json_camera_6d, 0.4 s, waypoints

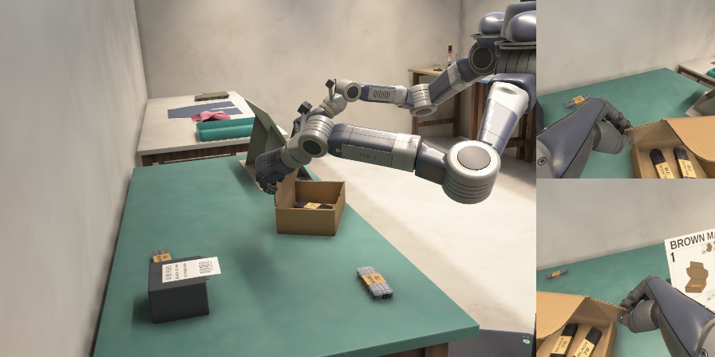R 102 -101 1498, -20 92 -34, -92 -5 39, 1, tips 15 37 125, 21 52 126, 4 54 126, -12 52 122, -28 53 109. L 19 -1 1204, 14 46 88, 99 -4 -14, 0, tips 14 -38 125, 21 -51 126, 4 -55 125, -13 -49 122, -28 -51 109. Base. Camera 533, -7 -95 -30
{"right": {"position": [0.102, -0.101, 1.498], "rotation": [-0.342, -0.389, -0.855, -0.919, -0.054, 0.392], "gripper": 0.001, "thumb": [0.015, 0.037, 0.125], "index": [0.021, 0.052, 0.126], "middle": [0.004, 0.054, 0.126], "ring": [-0.012, 0.052, 0.122], "little": [-0.028, 0.053, 0.109]}, "left": {"position": [0.019, -0.001, 1.204], "rotation": [0.033, -0.887, 0.460, 0.989, -0.037, -0.142], "gripper": 0.000, "thumb": [0.014, -0.038, 0.125], "index": [0.021, -0.051, 0.126], "middle": [0.004, -0.055, 0.125], "ring": [-0.013, -0.049, 0.122], "little": [-0.028, -0.051, 0.109]}, "base": [0.000, 0.000, 0.000]}

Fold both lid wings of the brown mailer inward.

{"right": {"position": [0.117, -0.095, 1.479], "rotation": [-0.616, -0.433, -0.658, -0.658, -0.176, 0.732], "gripper": 0.000, "thumb": [0.019, 0.062, 0.113], "index": [0.020, 0.039, 0.119], "middle": [0.005, 0.044, 0.120], "ring": [-0.012, 0.048, 0.121], "little": [-0.028, 0.050, 0.109]}, "left": {"position": [0.042, -0.005, 1.213], "rotation": [-0.276, -0.855, 0.439, 0.947, -0.165, 0.276], "gripper": 0.001, "thumb": [0.018, -0.063, 0.113], "index": [0.019, -0.036, 0.120], "middle": [0.005, -0.047, 0.121], "ring": [-0.013, -0.047, 0.122], "little": [-0.028, -0.049, 0.109]}, "base": [0.000, 0.000, 0.000]}
